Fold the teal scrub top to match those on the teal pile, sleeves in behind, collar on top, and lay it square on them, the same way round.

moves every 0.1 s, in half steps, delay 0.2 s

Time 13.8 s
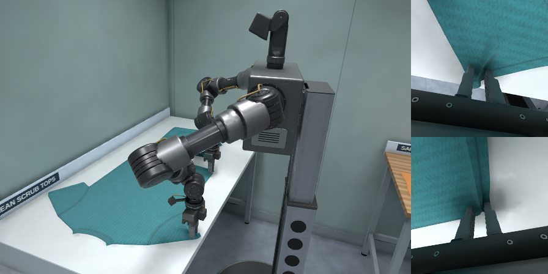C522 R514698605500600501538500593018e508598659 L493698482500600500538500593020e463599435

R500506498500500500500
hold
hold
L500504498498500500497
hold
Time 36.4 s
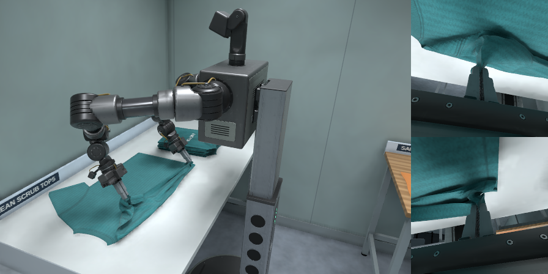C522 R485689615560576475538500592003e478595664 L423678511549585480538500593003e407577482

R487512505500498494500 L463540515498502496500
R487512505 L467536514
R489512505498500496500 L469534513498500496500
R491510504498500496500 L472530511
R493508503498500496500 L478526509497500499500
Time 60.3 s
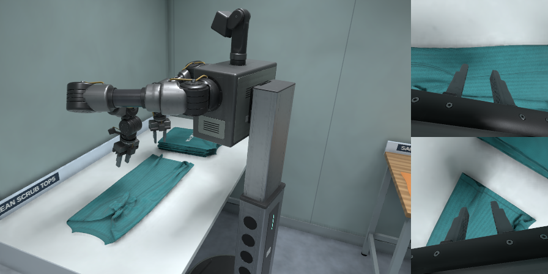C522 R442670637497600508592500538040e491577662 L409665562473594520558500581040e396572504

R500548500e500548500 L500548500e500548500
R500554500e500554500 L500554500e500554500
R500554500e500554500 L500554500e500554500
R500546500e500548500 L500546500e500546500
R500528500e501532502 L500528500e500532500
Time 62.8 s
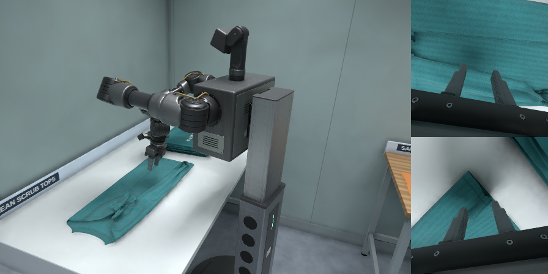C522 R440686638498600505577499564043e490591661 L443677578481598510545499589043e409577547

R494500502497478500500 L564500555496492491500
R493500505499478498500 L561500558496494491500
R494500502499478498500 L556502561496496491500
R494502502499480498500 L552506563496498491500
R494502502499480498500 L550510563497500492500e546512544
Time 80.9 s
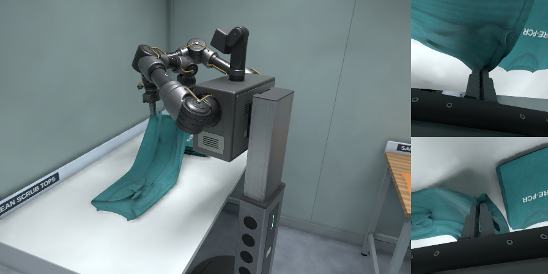C522 R434633645503600506538493592005e491548651 L482633625505599513538486592003e440549571

R491496477498500501500e495492486 L491494477
R486492463497500502500e493486480 L487492465502500499500
R483492458494500502500e492490479 L484492457
R482492454494500502500e491498480 L482492454
R480494455492500503500e491498480 L479492453
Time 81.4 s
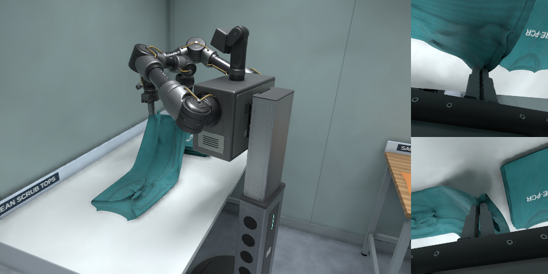C522 R432632640502600505538495592005e490547649 L480632620505599513537486592003e437548569

R480492451492500503500e488502479 L480492451
R480492448492500503500e487504478 L479494446
R478494442492500503500 L477494443
R475494441492500503500 L475494441
R475496441491500504500 L475496441
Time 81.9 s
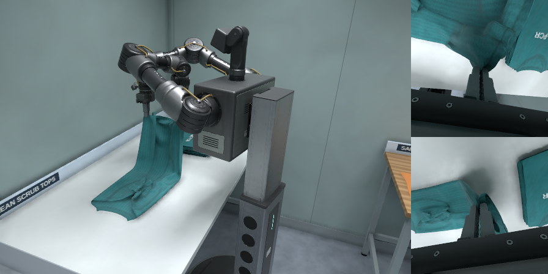C522 R427631628500600499538501592005e487547643 L475631608505599514538485592003e428546560

R475496441491500504500 L475496441502500499500
R477498443491500504500 L477498443
R477498443491500504500 L479498443503502498500
R479498446491500504500 L479498446
R480500451491500504500 L480500451503500498500
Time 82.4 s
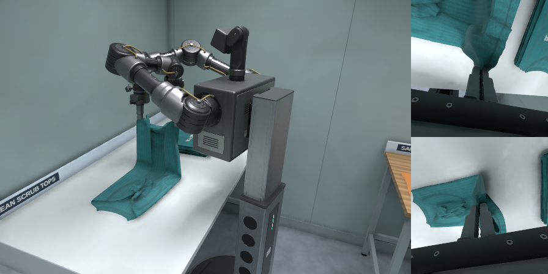C522 R421630614497600491538509592005e484549637 L469630594506599515537484591003e419546548

R483508458491500504500 L483508458
R485514462489500505500 L486516463503500498500e477508465
R488520469491500504500 L488520469e480512472
R490520475492500503500 L490520475504500499500e483514476
R493514483 L494514485e488512486
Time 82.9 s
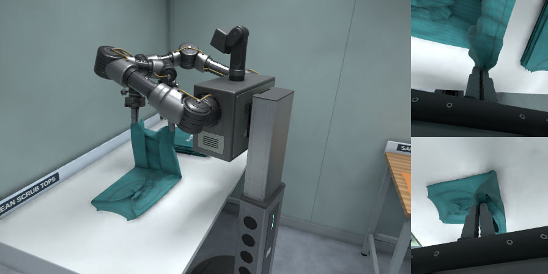C522 R416632603493598483538518591005e481552633 L465632582508598518537480591003e412547538

hold
hold
hold
hold
hold
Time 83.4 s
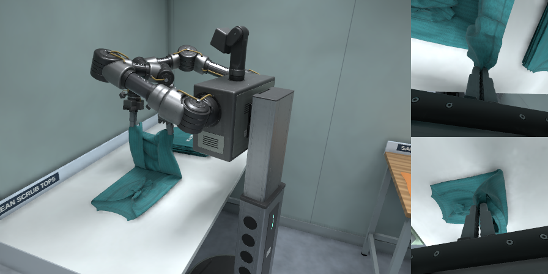C522 R415634600493598481537521591005e480555633 L464634580508598520537479590003e409549534

hold
R501498502
L501498502 B500500501
R502500503 B500500503
R502500503 L502500503500502500500 B500500505
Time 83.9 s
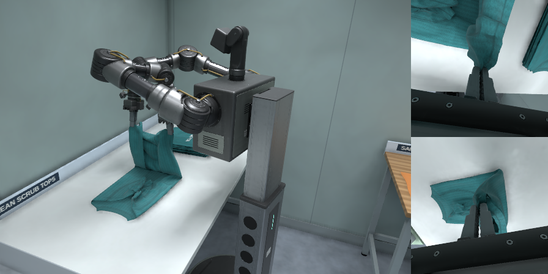C522 R415634600493598481537521590005e480555633 L464634580508598519537479590003e409549534

R502500503500502500500 L501500502 B500500507
R502500506 L502500503 B500500508
R504500509500502500500 L503500505500502500500 B500500509
R507500514500504500500 L506500508500504500500 B500500511
R510498518 L505500511500504500500 B500500512
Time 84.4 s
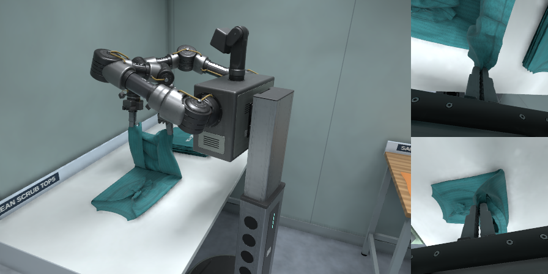C522 R414634599493598481536521591005e479555633 L463634579508598519536479591003e410549533

R509500518500504500500 L506498513500504500500 B500500513
R510500520500504500500 L506500513500504500500 B500500514
R511500521500506500500 L507500515500506500500 B500500516
R511498526500506500500 L508500516500506500500 B500500517
R514498527500506500500 L509498518500506500500 B500500518
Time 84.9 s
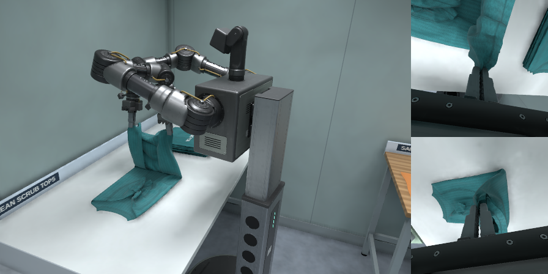C522 R414634597493598481535521591005e476555635 L463634578508598519535479591003e411549529

R514500531500506500500 L510500517500506500500 B500500519
R514500533500508500500 L511500519500506500500 B500500520
R515500535500508500500 L512500521500508500500 B500500521
R516500534500508500500 L511498521500508500500 B500500522
R518500536500508500500 L511498521502508499500 B500500523
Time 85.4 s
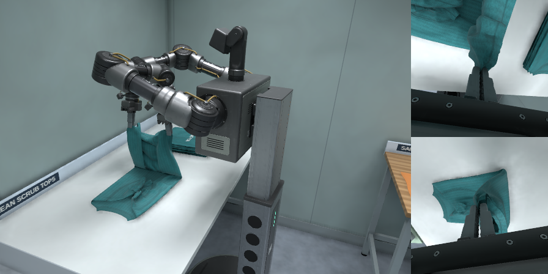C522 R413634596493598481535521592005e473554638 L463634577507598519534479592003e414550525

R520498539500508500500 L512500523502510499500 B500500524
R519498540500508500500 L512500525500510500500 B500500524
R520498544500510500500 L512500527500510500500 B500500524
R520500546500510500500 L515500529500510500500 B500500525
R520500548500510500500 L514500529500510500500 B500500526
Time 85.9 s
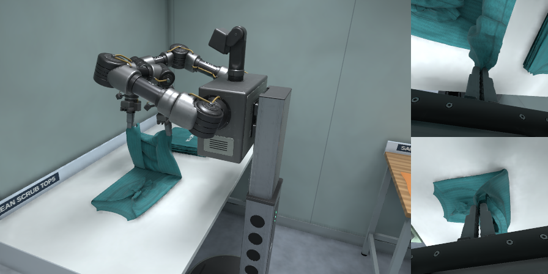C522 R413634594493598481533521592005e469554642 L462634576507598519534479592003e417551520

R519500544500510500500 L514498529500510500500 B500500526
R520500544500510500500 L512498527502510499500 B500500526
R520500546500510500500 L514500529502510499500 B500500526
R522500548499510498500 L516500529500510500500 B500500526
R522498550500512500500 L516500531501510502500 B500500526
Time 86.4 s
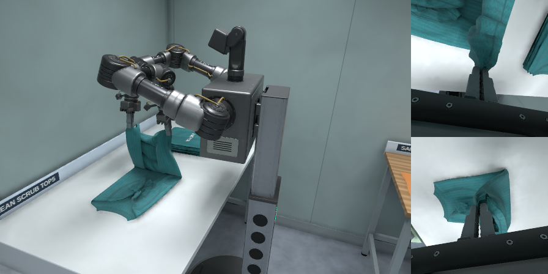C522 R412634594493598481533521592005e464554647 L462634576508598520533479592003e421551515

R523498550500512500500 L515500531501510502500 B500500526
R521498548500510500500 L514500529500510500500 B500500526
R522500546500510500500 L513498528500512500500 B500500525
R521500547500510500500 L512498528500512500500 B500500524
R522500547500510500500 L514500530500510500500 B500500524
